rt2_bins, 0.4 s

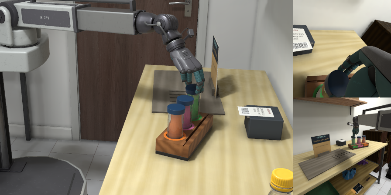R 757 -442 162, 16 8 -98, 50 -86 1, 48, tips 15 14 122, 23 77 123, 6 77 123, -8 28 64, -17 31 57. Base. Camera 605 -1795 668, 0 93 -38, 100 1 2

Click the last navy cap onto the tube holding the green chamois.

0 127 128 123 115 151 127 162 128 128 128 128 128 128 128 128 128 128 128 128 128 128 128 128 128 128
